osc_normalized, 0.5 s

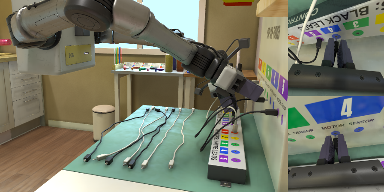R 725 -222 174, 89 -3 -46, -3 -100 0, 11. L 675 -31 78, 37 -27 -89, 59 81 0, 11. Base. Camera 628 -980 323, -26 94 -22, 96 27 1

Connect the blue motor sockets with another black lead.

[0.095, -0.010, 0.009, 0.008, -0.027, 0.001, 0.99, -0.001, 0.009, -0.099, 0.016, 0.008, 0.000, 1.00, 0.000, 0.000, 0.000]
